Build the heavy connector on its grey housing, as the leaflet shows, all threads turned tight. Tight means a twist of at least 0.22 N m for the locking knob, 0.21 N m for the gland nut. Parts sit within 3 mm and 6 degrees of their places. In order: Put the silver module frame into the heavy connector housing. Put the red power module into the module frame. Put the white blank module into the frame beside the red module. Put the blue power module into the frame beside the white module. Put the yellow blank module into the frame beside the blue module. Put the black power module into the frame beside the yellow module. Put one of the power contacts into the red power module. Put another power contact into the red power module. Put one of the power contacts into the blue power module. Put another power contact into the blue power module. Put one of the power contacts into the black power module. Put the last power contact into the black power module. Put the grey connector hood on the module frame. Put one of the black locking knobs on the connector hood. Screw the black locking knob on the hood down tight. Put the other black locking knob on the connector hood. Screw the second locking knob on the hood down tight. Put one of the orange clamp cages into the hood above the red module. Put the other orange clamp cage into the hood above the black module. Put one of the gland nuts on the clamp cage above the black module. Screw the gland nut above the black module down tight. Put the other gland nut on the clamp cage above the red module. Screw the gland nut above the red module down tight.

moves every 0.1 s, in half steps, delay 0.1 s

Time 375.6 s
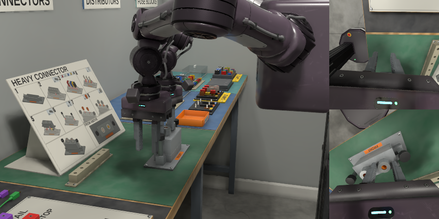C515 R504594532500600500441500419036e538483586 L494587473500600500407500536031e521501407

hold
hold
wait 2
R503500503500544500500
R503500503500588500500
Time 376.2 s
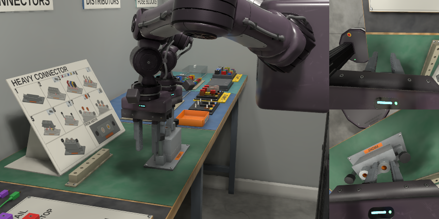C515 R504594532500600500438500422030e538484587 L494587473500600500407500536031e521501407

R503500503500602500500e490526512
R503500503500602500500
R503500503500602500500
R503500503500604500500
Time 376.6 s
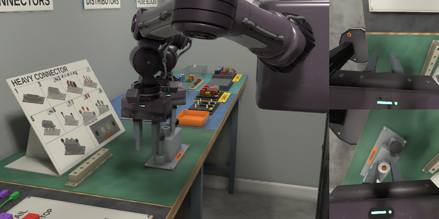C515 R504594532500600500403500478030e536488590 L494587473500600500407500536031e521501407

R503500503500604500500e491528510
R503500503500604500500
R503500503500602500500
R503498503500596500500e494522507
